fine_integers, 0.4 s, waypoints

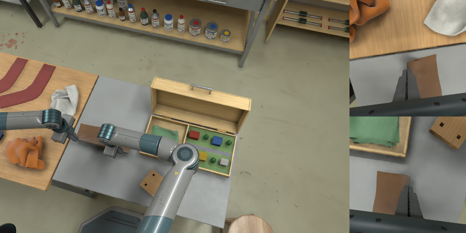R 529 9 56, 0 0 -100, -100 0 0, 2. L 532 254 60, 0 -1 -100, 100 -1 0, 2. Base. Camera 268 -339 1265, 39 10 -92, 25 -97 0
52852,931,5642,-22148,22205,24,189,53181,25445,6033,22255,22073,-29,186,0,0,0

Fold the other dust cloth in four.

49155,953,2901,-22179,22204,33,183,49335,25552,3165,22246,22094,-44,139,-7,6,3
